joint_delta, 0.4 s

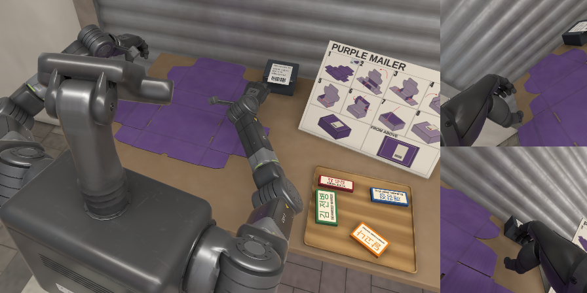R joints 60 -1 -51 57 -9 -46 54, 735 23 840, 50 5 -87, 86 7 50, 46, tips 15 19 124, 21 80 125, 4 82 125, -12 83 122, -28 85 109. L joints 59 57 -36 96 47 -65 29, 616 381 965, 28 2 -96, -96 -5 -28, 46, tips 16 -19 124, 21 -79 125, 4 -82 125, -12 -83 122, -27 -85 109. Torso joints 236. Base. Camera -182 -280 1651, 61 28 -74, 42 -91 1

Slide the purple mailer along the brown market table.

R486494499477475525519510t499492501i500503500m500501501r500500500l500500500 L440436496338417716462510t500508501i500497500m500499500r500501500l500500500 B500500500
